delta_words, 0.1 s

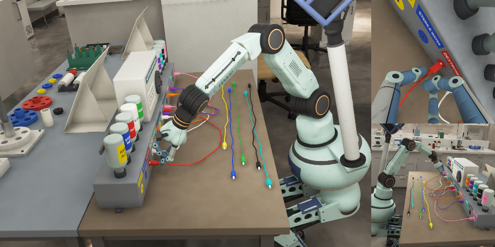R -151 700 1082, -54 84 3, -31 -23 92, 21, tips 0 -23 147, -11 -6 127, -17 11 147. Base. Camera 767, -4 47 88, 100 9 0

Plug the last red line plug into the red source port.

R right 5 up 2 tipaway 12 ccw 21 tipright 3 close 1t500500500i500500500m500500501 B500500500
